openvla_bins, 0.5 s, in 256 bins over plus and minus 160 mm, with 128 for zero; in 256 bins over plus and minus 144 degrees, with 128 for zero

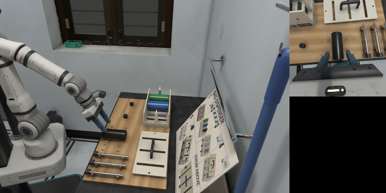R -178 130 1014, 49 78 39, -13 51 -85, 55. Base. Camera 1551, 0 -86 -51

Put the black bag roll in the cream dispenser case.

137 156 144 128 128 128 127 128 128 128
